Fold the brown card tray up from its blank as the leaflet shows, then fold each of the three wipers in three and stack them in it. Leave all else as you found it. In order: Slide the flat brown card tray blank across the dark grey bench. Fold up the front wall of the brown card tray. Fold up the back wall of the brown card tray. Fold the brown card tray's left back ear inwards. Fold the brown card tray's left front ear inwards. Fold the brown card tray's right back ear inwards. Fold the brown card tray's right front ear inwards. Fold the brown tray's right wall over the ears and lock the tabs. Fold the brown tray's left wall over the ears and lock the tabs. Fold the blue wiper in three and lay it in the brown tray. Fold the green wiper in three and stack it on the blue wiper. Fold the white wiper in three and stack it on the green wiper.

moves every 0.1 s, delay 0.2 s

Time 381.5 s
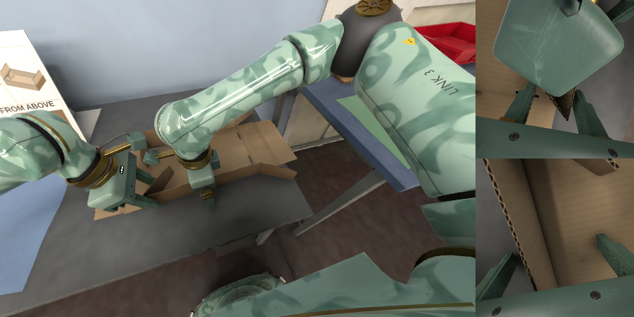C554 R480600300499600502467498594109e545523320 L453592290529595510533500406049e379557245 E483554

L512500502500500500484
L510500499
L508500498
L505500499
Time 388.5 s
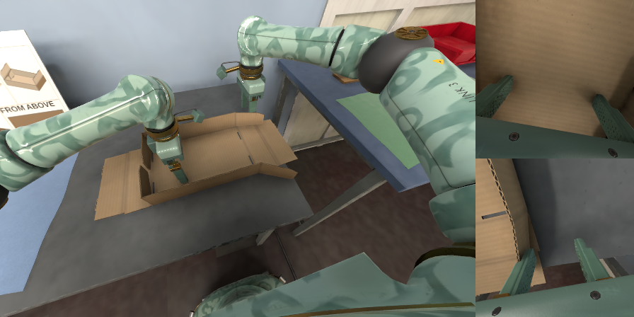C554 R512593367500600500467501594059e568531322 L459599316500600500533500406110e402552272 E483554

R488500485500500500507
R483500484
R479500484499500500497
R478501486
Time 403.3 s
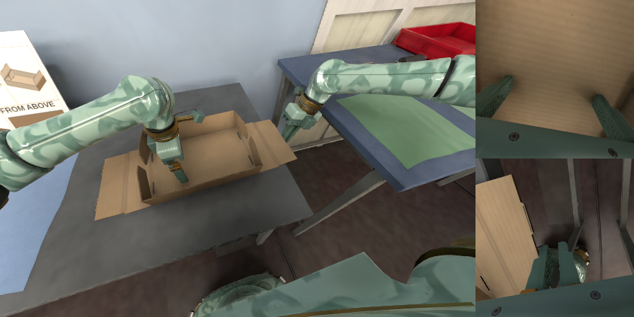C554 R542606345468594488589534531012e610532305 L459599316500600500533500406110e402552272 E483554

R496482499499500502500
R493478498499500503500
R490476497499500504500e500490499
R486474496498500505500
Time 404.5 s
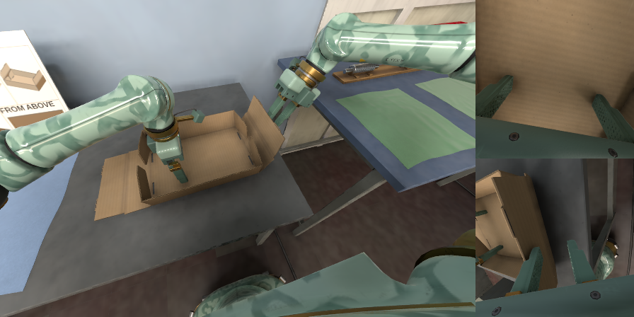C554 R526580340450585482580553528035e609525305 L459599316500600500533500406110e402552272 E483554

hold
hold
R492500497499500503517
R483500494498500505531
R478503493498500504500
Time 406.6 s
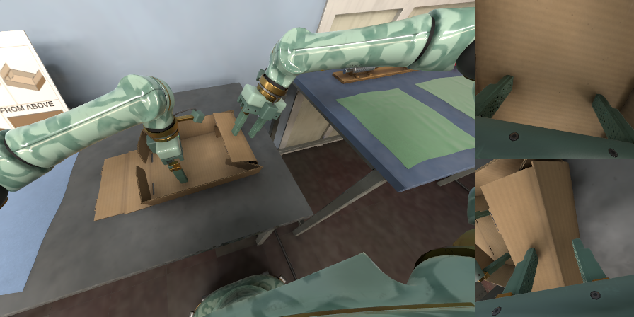C554 R505586333459590486585544529047e592520315 L459599316500600500533500406110e402552272 E483554

R497509498502500491500
R497510498501500494500
hold
hold
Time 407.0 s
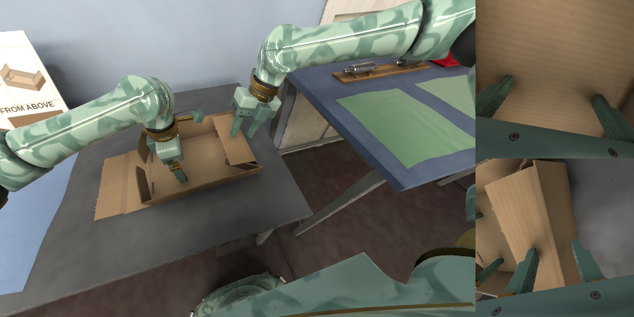C554 R504586333469595490589533531046e587516316 L459599317500600500533500406110e402552272 E483554

hold
R499505499
R501501500499499499500
R503498500499499501500
R505496501
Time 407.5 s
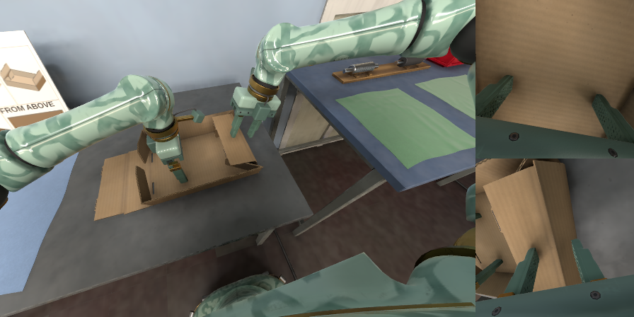C554 R505586333469595489589533531047e587516315 L459599316500600500533500406110e402552272 E483554

R506496502499500501500e506498497
R508497503499500502500e507497496
R509499504e510501496
R509500504499500501500e510505497
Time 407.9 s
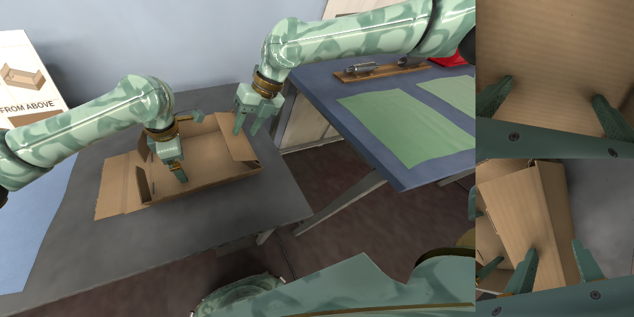C554 R507584333466593488588536531047e591516314 L459599316500600500533500406110e402552272 E483554

R509502504499500501500e510506497
R508503504500500501500e509505497
R505504503500500501500e505502498
hold
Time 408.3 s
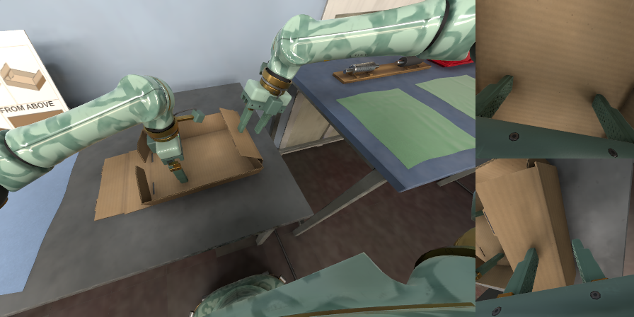C554 R511583334464592487587539531048e595518313 L459599316500600500533500406110e402552272 E483554

hold
hold
hold
L499502499
L498495499
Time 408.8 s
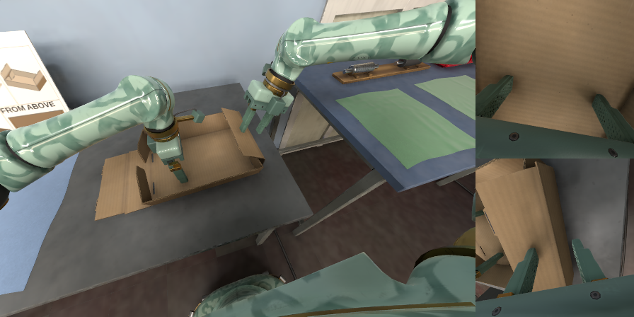C554 R511583335462592486586540531048e595518312 L459599317500600500533500406110e402552272 E483554

L498485499
L498477499
L497474499
L497473499
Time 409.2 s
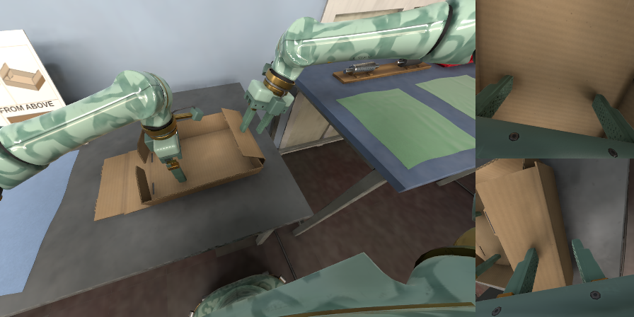C554 R511583335462592486586540531048e596518312 L459594316500600500533500406110e402547272 E483554

L496472499e497482500
L494473498e496483499
L486478495e490485493
L478484493e484489488
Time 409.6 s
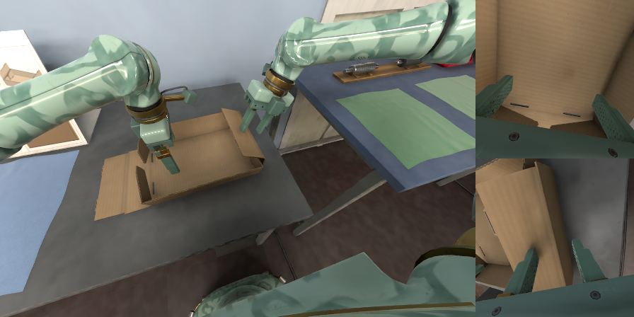C554 R511583334462592486586540531048e596518312 L457582315500600500533500406110e400539272 E483554

L474491491e482495485
L475497490
L477500490
L479502490
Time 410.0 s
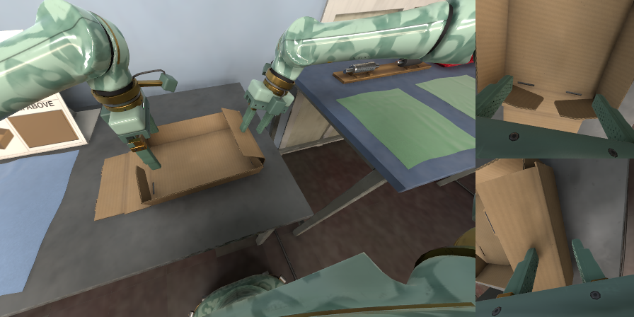C554 R511583335462592486586540531048e596518312 L447576312500600500533500406110e392536265 E483554

L482501491
L485501493
L492501496
hold
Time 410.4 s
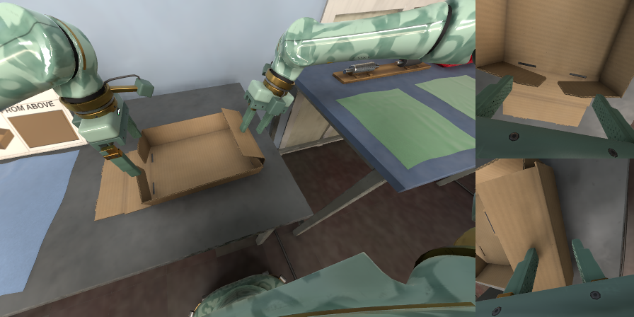C554 R511584335462592486586540531048e596518312 L438576308500600500533500406110e386537259 E483554

L500500500
hold
hold
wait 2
L501499499
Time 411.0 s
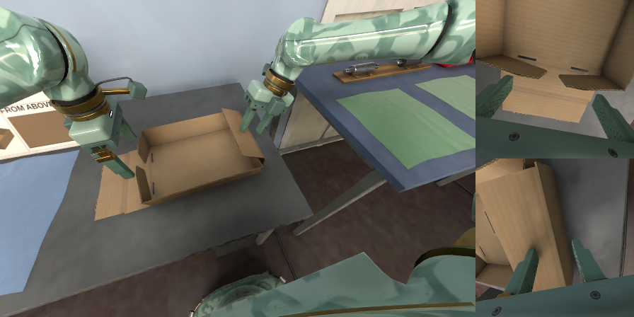C554 R511584335462592486586540531048e596518312 L437577307500600500533500406110e386537259 E483554

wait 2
L500500499
hold
L500501500
L502504501
L504507502
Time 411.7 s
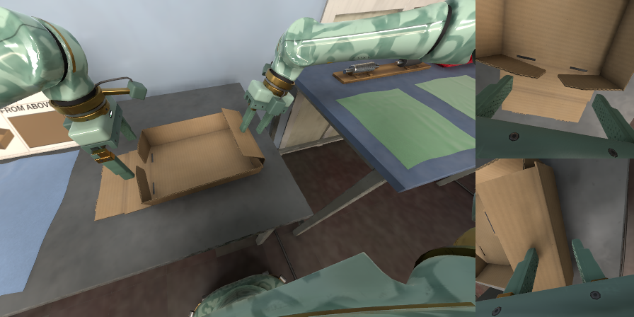C554 R511584335462592486586540531048e596518312 L437577307500600500533500406110e386536259 E483554

L503508501
L501508500
L500507500
L500506501500500500493
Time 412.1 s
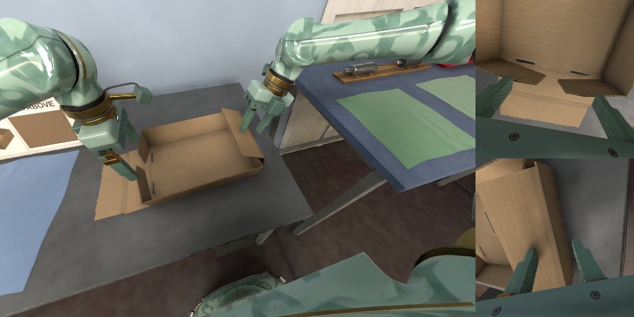C554 R511584335462592486586540531048e596518312 L438580308500600500533500406110e386539259 E483554

L500506501
L500506500500500500491
L500507499
L499506500500500500493
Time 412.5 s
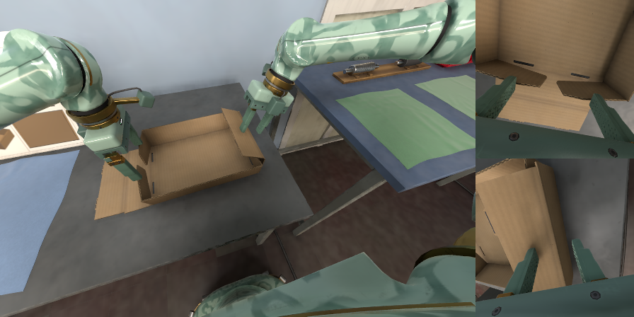C554 R511584335462592486586540531048e596518312 L438582308500600500533500406094e386540260 E483554

L499506501
R501501500 L500506501500500500493
L500506500
L500506500
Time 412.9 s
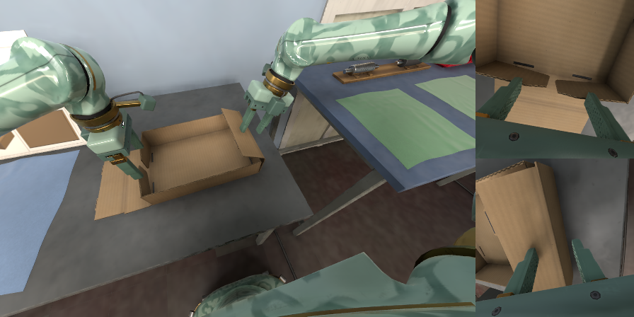C554 R511584335462592487586540531047e595518312 L438584308500600500533500406078e386542259 E483554

L500507500
L500507500
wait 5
R497503499500500499492
R493504497500500499486
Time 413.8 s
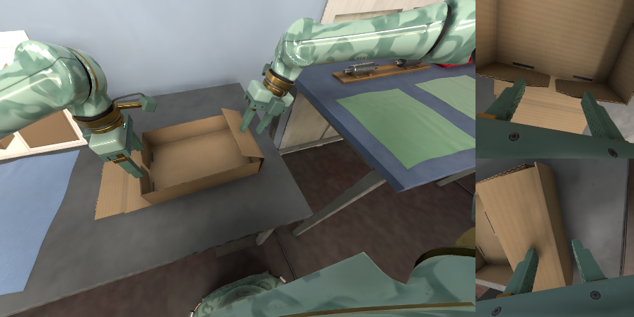C554 R511584335462592487586540531048e595518312 L438585309500600500533500406077e386542260 E483554

R492505497500500497500
R492507497501500495496
R494507497502500494500
R496507498502499493500
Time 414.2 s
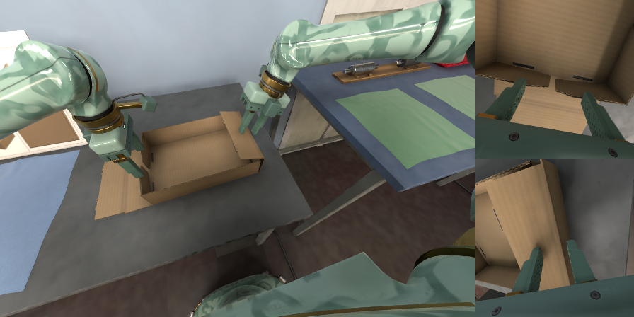C554 R508585334464593487588538530031e591517314 L438585309500600500533500406077e386542260 E483554

R497508499502499492500
R499509499503500491500
R500510499503500490500
R499511499503500489500
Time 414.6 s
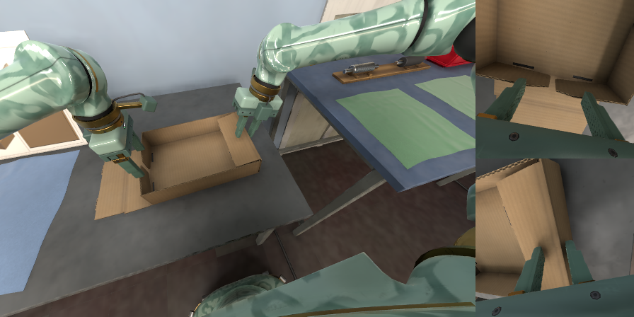C554 R506587333474596491591528532030e585514316 L438585309500600500533500406077e386542260 E483554

R499513500503500489500
R500512500503500490500
hold
R500506501
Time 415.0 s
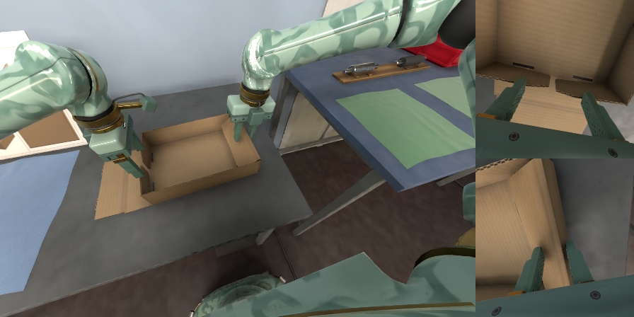C554 R506590333488599496594512533031e576511317 L438585309500600500533500406077e386542260 E483554

hold
hold
hold
R501506501501500497497
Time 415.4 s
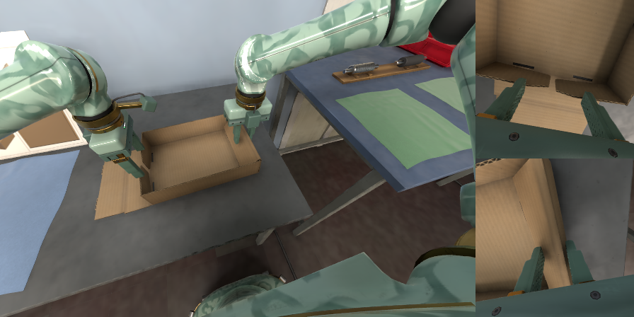C554 R506591333491600496594509533031e575511317 L438585309500600500533500406077e386542260 E483554

R501509501502500496492
R501511501502499496496
R501512500501499496492
R502509501500500496494
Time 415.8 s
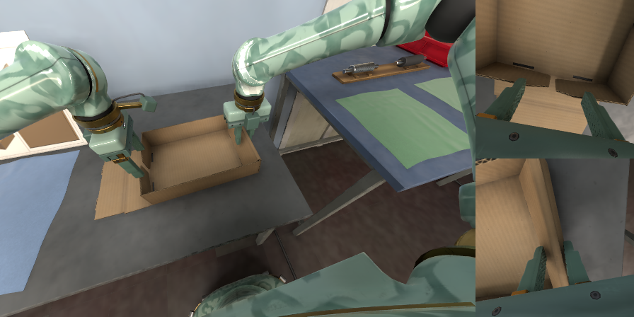C554 R506593333496600499594504533026e572510318 L438585309500600500533500406077e386542260 E483554

R502508501500500497490
R504509501500500498490
R505509502500500499490
R505509502
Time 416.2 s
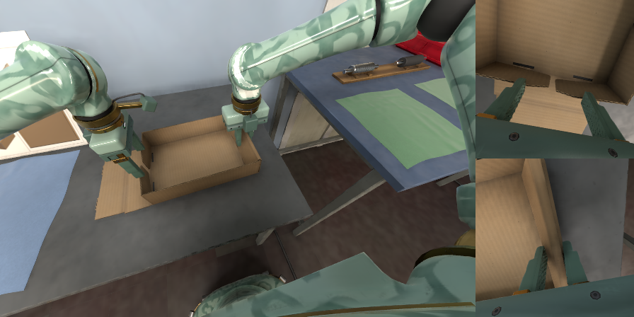C554 R507594333499600500594501533022e571510318 L438585309500600500533500406077e387542260 E483554

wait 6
R504507502
R504505502
R504503502
R504501501
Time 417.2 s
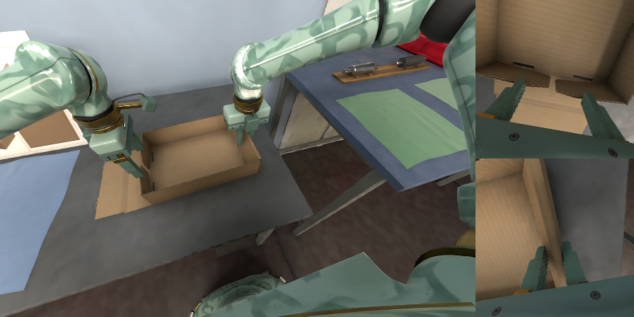C554 R507594333498600499594502533021e572510318 L438585309500600500533500406077e387542260 E483554

R504499501
R503497502
hold
hold
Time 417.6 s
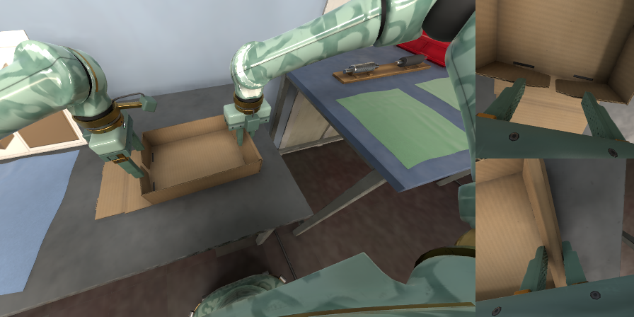C554 R507593333499600499594501533021e572510317 L438585309500600500533500406078e386542260 E483554

hold
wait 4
R501501501499500501500
R501501501499500503500
R501501500499500504490 L500506499
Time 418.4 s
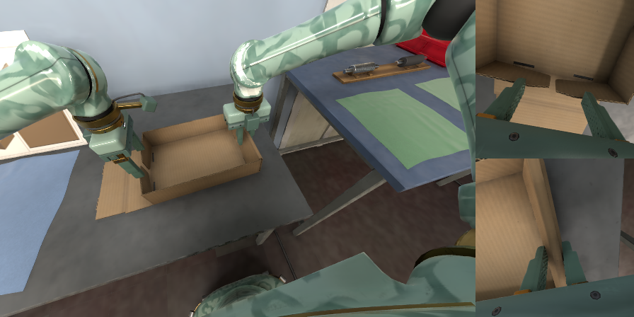C554 R508593333499600499594501533021e573510317 L438585309500600500533500406078e386542260 E483554

R500500500498500505500
R500500500498499505500
R500500500499500504500
R499500500499500502500
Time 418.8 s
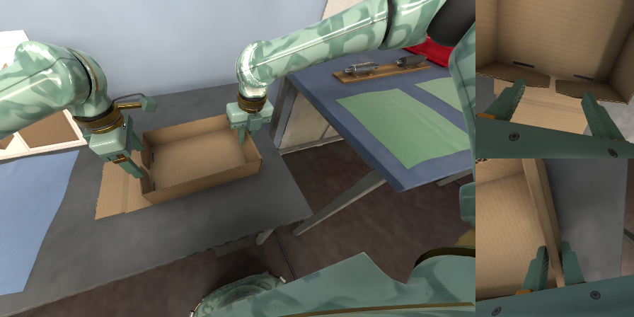C554 R508594333492600497594509533018e577512317 L438585309500600500533500406077e386542259 E483554

hold
R499500500500500501490
hold
hold
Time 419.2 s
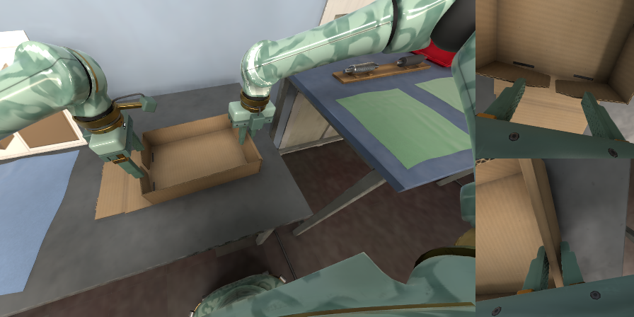C554 R508594333489599496594512533017e578513317 L438585309500600500533500406077e386542259 E483554

hold
hold
R498500499500500498510
R497499499501500497507
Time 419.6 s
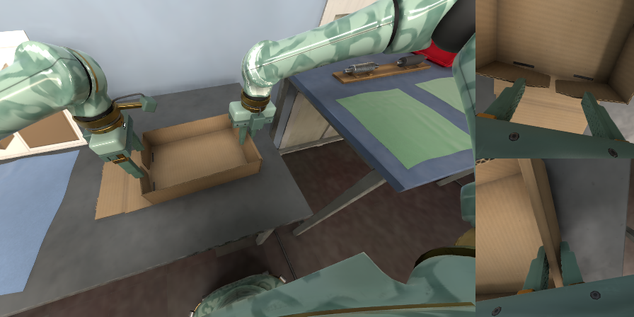C554 R508594333489599496594512533016e578513317 L438585309500600500533500406077e386542259 E483554

R498500500501499497500
R500501500
R500503500501500497500
R500506500502500495500
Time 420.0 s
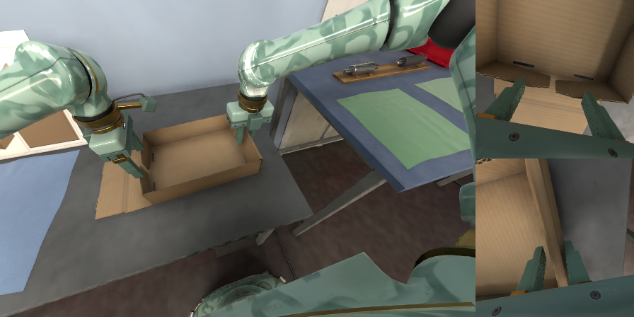C554 R507594333492600497594509533027e576512317 L438585309500600500533500406077e386542260 E483554

R499507500502500494500
R499508500502500495500
R499509499501500496500
R499509499501500497500
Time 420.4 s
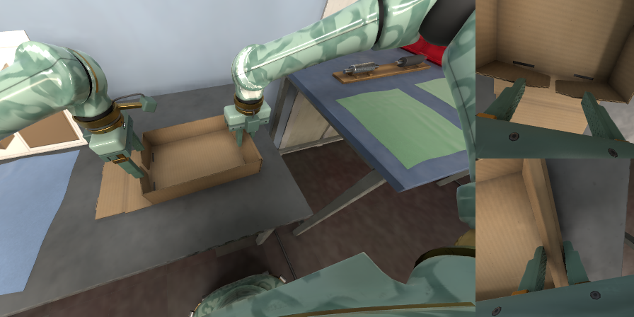C554 R507595333499600499594501533024e570511318 L438585309500600500533500406077e386542260 E483554

hold
R500506499499500500496
R500506499499500500509
R500505500500500499490
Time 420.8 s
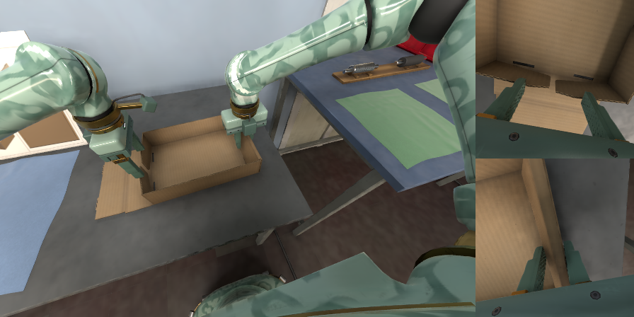C554 R507597333502600501594498533026e569511318 L438585309500600500533500406077e386542260 E483554

hold
R500503500500499499509
hold
hold
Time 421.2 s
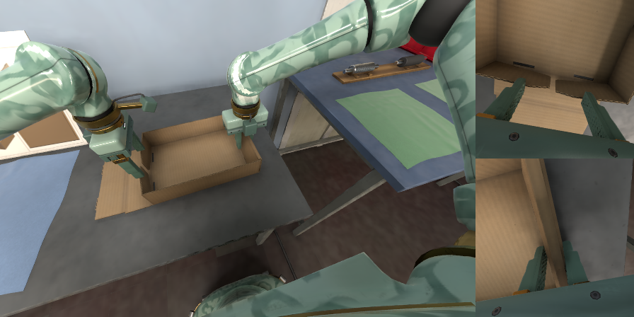C554 R507597333501600500594499533022e569512318 L438585309500600500533500406077e386542260 E483554

hold
R500500500500500499490
R501500500500500499490
R502500501500500500490
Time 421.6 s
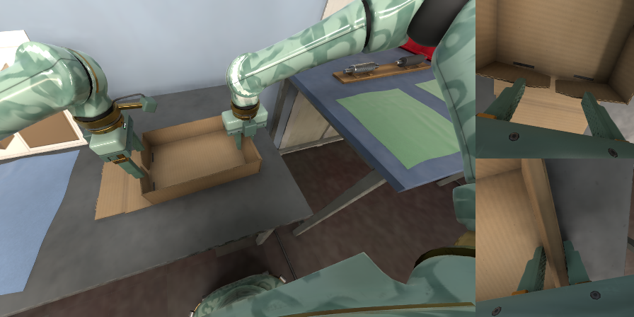C554 R507598333502600500594498533026e569512318 L438585309500600500533500406077e386542259 E483554

R503500501500500501490
R503500501500500501490
R502501501500500500491
R501501501500500500491
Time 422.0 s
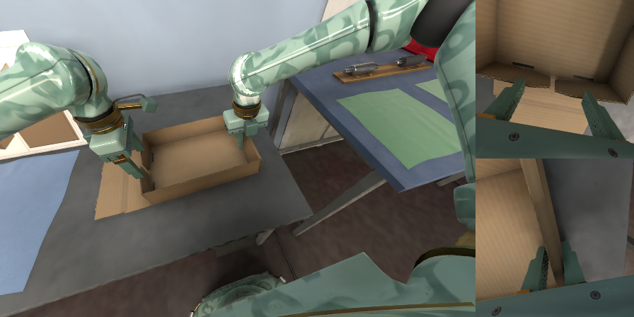C554 R508598333499600499594501533018e572512318 L438585308500600500533500406078e386543259 E483554

R501500501500500501492
R500500500500500500493
R500500500500500499494
R499500500500500500494
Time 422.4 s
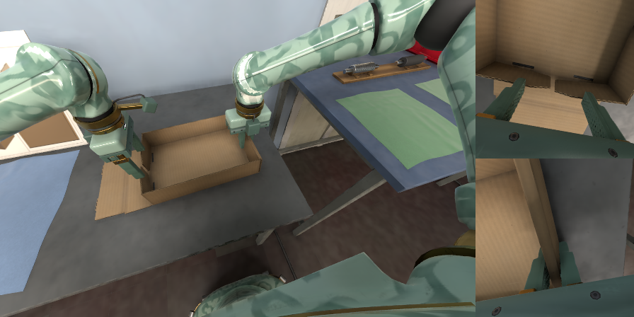C554 R508598333497600498594503533012e573513318 L438585308500600500533500406079e386542259 E483554

R499500500500500500494
R499500500500500500495
hold
hold
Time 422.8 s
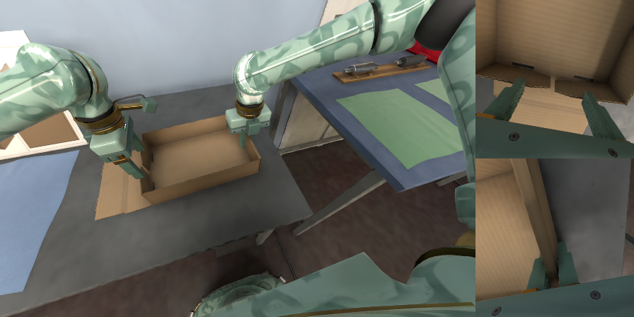C554 R508598334498600499594502533010e572513318 L438585308500600500533500406079e386543259 E483554

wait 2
R499500500500500500510
R499500500501500499514
hold
R500500499500499499506
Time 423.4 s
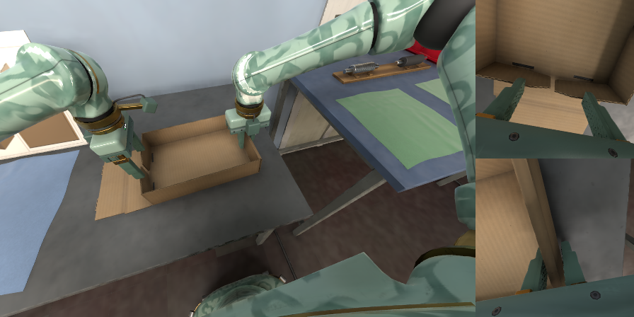C554 R508598334499600499594501533024e572512318 L438585308500600500533500406079e386543259 E483554

R500499499
R499497500500500500500
hold
hold
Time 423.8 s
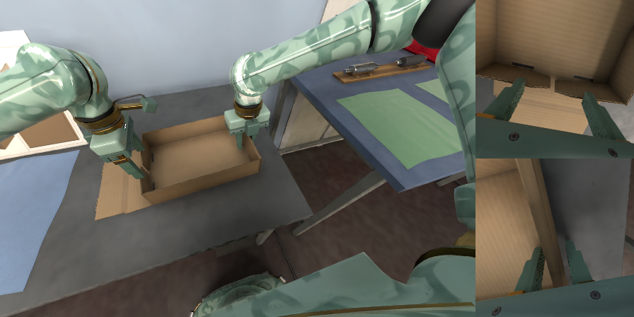C554 R508598333500600499594500534030e571512318 L438585308500600500533500406079e386543259 E483554

hold
R501491500
R501482500
R500476500e502484494
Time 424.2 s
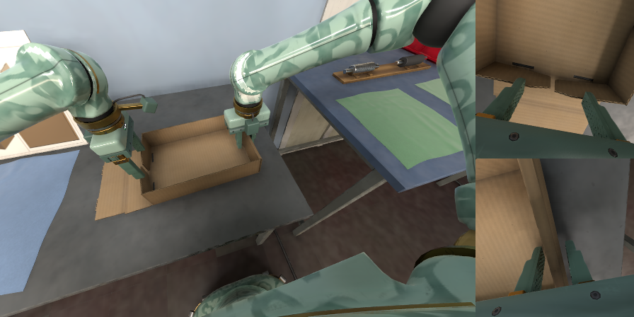C554 R508597333500600499594500533030e572511318 L438585308500600500533500406079e386543259 E483554

R499474500 Le500506500
R499474499
R500478500500500499490
R500484500
